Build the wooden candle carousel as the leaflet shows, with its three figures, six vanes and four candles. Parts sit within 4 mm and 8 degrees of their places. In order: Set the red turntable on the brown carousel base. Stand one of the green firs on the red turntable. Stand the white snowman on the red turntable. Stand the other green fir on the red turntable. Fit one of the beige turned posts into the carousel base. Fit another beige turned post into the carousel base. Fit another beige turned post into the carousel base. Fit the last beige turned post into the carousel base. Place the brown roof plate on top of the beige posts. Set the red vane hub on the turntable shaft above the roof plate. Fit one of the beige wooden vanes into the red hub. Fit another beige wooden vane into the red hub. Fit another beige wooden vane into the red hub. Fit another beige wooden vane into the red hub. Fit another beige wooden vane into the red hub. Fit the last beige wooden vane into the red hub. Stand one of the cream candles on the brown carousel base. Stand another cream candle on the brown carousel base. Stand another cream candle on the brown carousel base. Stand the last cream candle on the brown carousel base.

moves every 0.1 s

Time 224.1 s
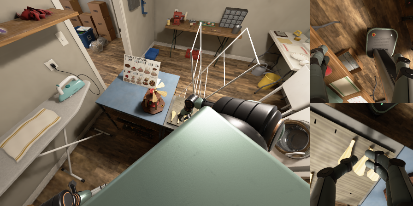C555 R560693341498600495401497487014t500484646i512515647m488515646e604596292 L421667226496600498581504558126t500575645i512426647m488426647e467618162

R521518483
R512510489
R506504494
hold
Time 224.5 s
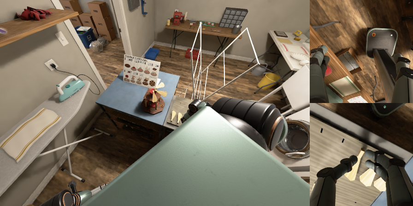C555 R565698337498600495401497487014t500484646i512515647m488515646e607594289 L421667226496600498581504558126t500575645i512426647m488426647e467619162

hold
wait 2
R499499500
R498499500
hold
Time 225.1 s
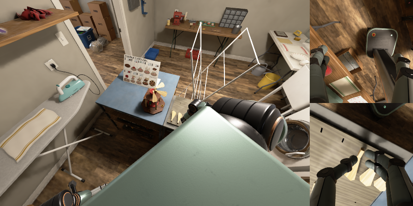C555 R564698337498600495401497487014t500484646i512515647m488515646e606594289 L421667226496600498581504558126t500575645i512426647m488426647e467618162

hold
hold
R500504499
R499510499499500499500
R499516499
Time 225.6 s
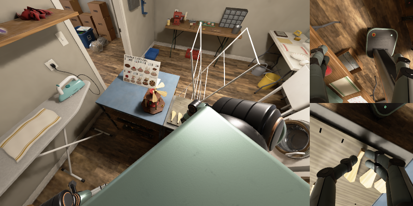C555 R564700337498600494401498487014t500484646i512515647m488515646e604597287 L421667226496600498581504558126t500575645i512426647m488426647e467618162

R499520500
R499518499
R499513499500499500500
hold
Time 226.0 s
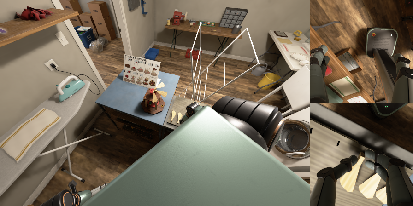C555 R564708337499600493401498486014t500484646i512515647m488515646e599605284 L421667226496600498581504558126t500575645i512426647m488426647e467618162

R500501499
hold
Rt500504500i500496500m500496500
Rt500505500i500495500m500495500
Rt500505500i500495500m500495500
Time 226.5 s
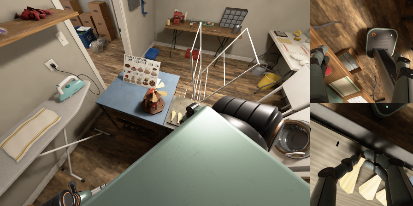C555 R564708337499600493401498486009t500487646i512512647m488512647e599605284 L421667226496600498581504558126t500575645i512426647m488426647e467619162

Rt500505500i500495500m500495500
Rt500501500i500495500m500495500
Ri500495500m500500499
Rt500504499i500499500m500498499
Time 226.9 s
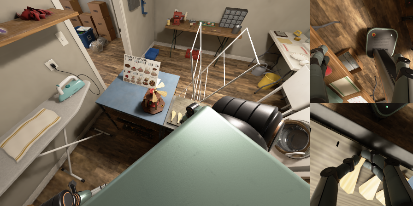C555 R564708337499600493401498486004t500488646i512507647m488510647e599605284 L421667226496600498581504558126t500575645i512426647m488426647e467618162

Rt500508497i500498498m500496498
Rt500510495i500496497m500493497
Rt500507497i500497498m500494498
R499498500i500498499
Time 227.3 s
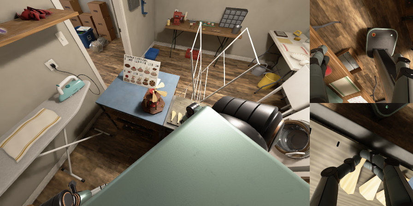C555 R564708337499600493401498486000t500490645i512506645m488510647e598605284 L421667226496600498581504558126t500575645i512426647m488426647e467618162

R499496500
R499493500i500499500
R499489500
R500488499
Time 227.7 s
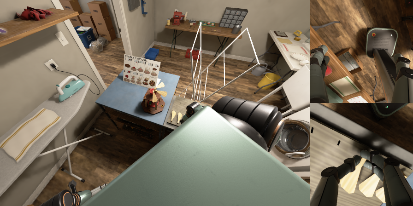C555 R564706337499600494401498486001t500491645i512506646m488510647e600603285 L421667226496600498581504558126t500575645i512426647m488426647e467618162

R500490499m500493497
R500492499
Ri500498499m500492497
R499498500
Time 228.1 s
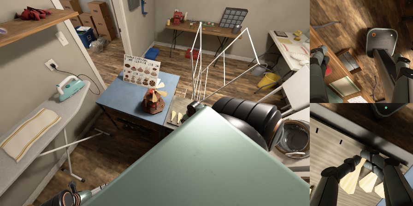C555 R564703337499600494401498486000t500491645i512506646m488510647e603600286 L421667226496600498581504558126t500575645i512426647m488426647e467619162

hold
Rt500507497
hold
R500497499
R499494499m500491497
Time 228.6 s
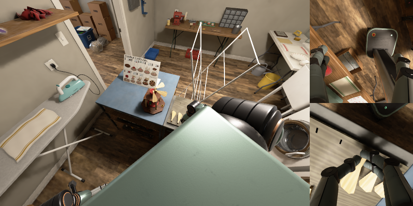C555 R564702337499600493401498486000t500491645i512506645m488510647e603600286 L421667226496600498581504558126t500575645i512426647m488426647e467618162

R498490501500500499500
R497486502m500491496
R493484506500499499500t500508496
R490482509500498498500
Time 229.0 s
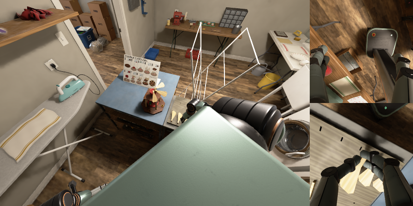C555 R563697338500600493401499486000t500491645i512506645m488510647e604597289 L421667226496600498581504558126t500575645i512426647m488426647e467618162

R486479513500497498500
R482476516500497498500
R479473520501498498500
R476469523502498498500
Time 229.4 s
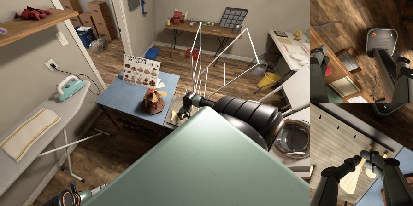C555 R556687346503600494402502482000t500491645i512506645m488510647e602597294 L421667226496600498581504558126t500575645i512426647m488426647e467618162

R475466524503498498500
R473464525503499499500
R472463526503499500500
R471463527503499500500
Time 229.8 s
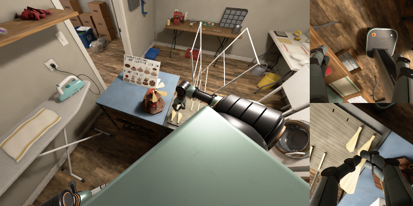C555 R545672357505600498402504480000t500491645i512506645m488510647e596600302 L421667226496600498581504558126t500575645i512426647m488426647e467618162

R471464526503498500500
R470465526503498501500
R469468527503497503500t500507497m500490496
R467470528502495504500
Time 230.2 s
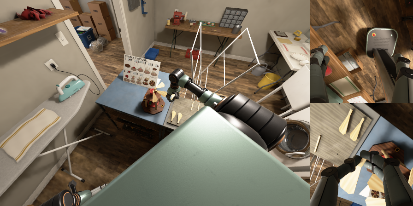C555 R532657370503600503403503477000t500491645i512506645m488510647e583606309 L421667226496600498581504558126t500575645i512426647m488426647e467618162

R465473529501493504500
R464476530500490505500
R463482530500488506500
R464487529501488506500
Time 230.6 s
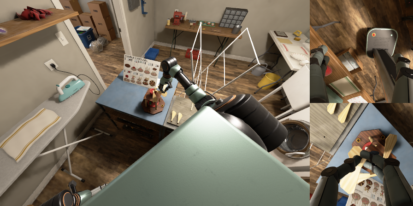C555 R516648383495600502407496463000t500491645i512506645m488510647e564609319 L421667226496600498581504558126t500575645i512426647m488426647e467618162

R465492528501488505500
R470496525501489504500
R474501522501490502500
R479506518501492501500
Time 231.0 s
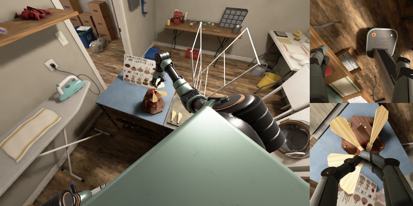C555 R503646395488599501415491448000t500491645i512506645m488510647e546606326 L421667226496600498581504558126t500575645i512426647m488426647e467618161

R482509515501492500500
R487511512501493499500
R492513507501495499500
R497513503i500499500m500489495
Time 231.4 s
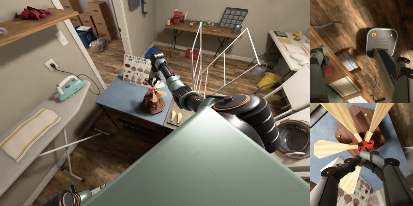C555 R497651400489599500421491440000t500491645i512506645m488510647e537603329 L421667226496600498581504558126t500575645i512426647m488426647e467618161

R500510500501499500500
R500506499
hold
hold
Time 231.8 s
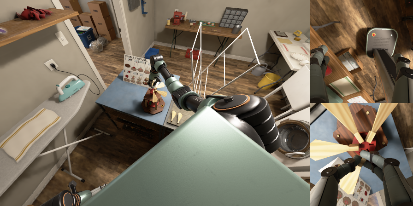C555 R496655401489599500421492439000t500491645i512506646m488510647e536603328 L421667226496600498581504558126t500575645i512426647m488426647e467618161

hold
hold
R501499498
hold
R502498498
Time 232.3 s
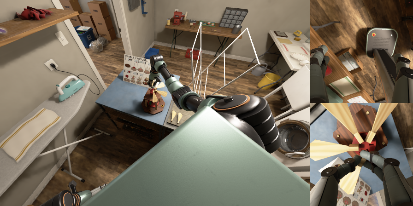C555 R497655401489599501421492439000t500491645i512506646m488510647e536603328 L421667226496600498581504558126t500575645i512426647m488426647e467618161

R501498498
hold
hold
R501499499500499501500
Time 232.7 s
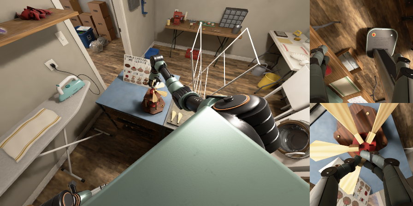C555 R497655401489599500421492439000t500491645i512506646m488510647e536603328 L421667226496600498581504558126t500575645i512426647m488426647e467618161

R502500498499499502500
R503500498499499502500
R503500499499499502500
R501500499
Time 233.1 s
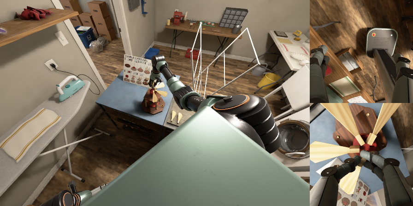C555 R498656400486599499423488438000t500491645i512506646m488510647e538603328 L421667226496600498581504558126t500575645i512426647m488426647e467618161

R500500499
hold
hold
hold
R500500499
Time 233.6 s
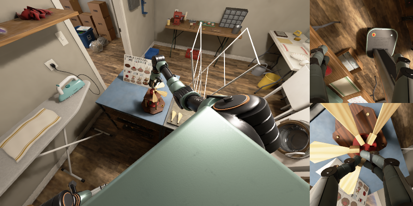C555 R497656401486599499423488438000t500491645i512506646m488510647e538603329 L421667226496600498581504558126t500575645i512426647m488426647e467618161

R501501499
R501501499
hold
R500500498
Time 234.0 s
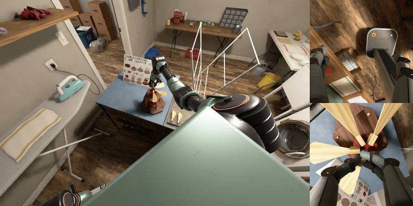C555 R498657401486599499423488438000t500491645i512506646m488510647e538603328 L421667226496600498581504558126t500575645i512426647m488426647e467618161

R500500498
R500501499
hold
R500500499
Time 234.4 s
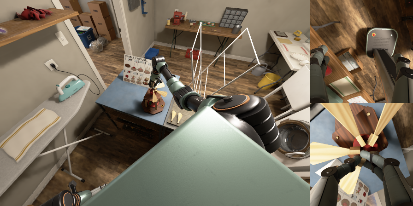C555 R498657401486599499423488438000t500491645i512506646m488510647e538603328 L421667226496600498581504558126t500575645i512426647m488426647e467618161

hold
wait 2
R500501499
R500504499
R500505499
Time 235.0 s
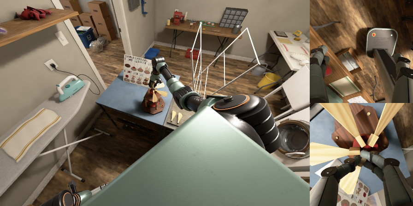C555 R497659401486599499423488438000t500491645i512506646m488510647e537603328 L421667226496600498581504558126t500575645i512426647m488426647e467618161

R500505499
hold
hold
hold
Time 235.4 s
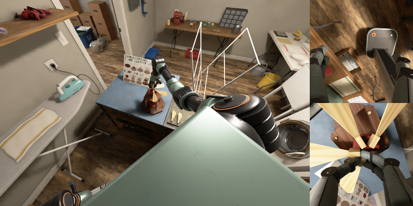C555 R497660401486599499423488438000t500491645i512506646m488510646e537603328 L421667226496600498581504558126t500575645i512426647m488426647e467618161

Rt500505498i500499500m500492496
Rt500502499i500499500m500497499
Rt500499500i500501500m500501500
Rt500498500i500502500m500502500
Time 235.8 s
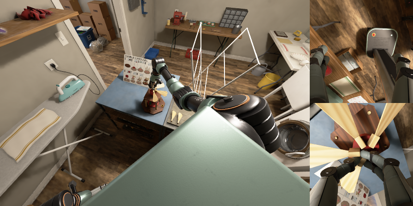C555 R497660401486599499423488438002t500490645i512506646m488511647e537603328 L421667226496600498581504558126t500575645i512426647m488426647e467618161

Rt500497500i500504500m500503500
Rt500497500i500504500
Rm500502500
Ri500503500m500501500
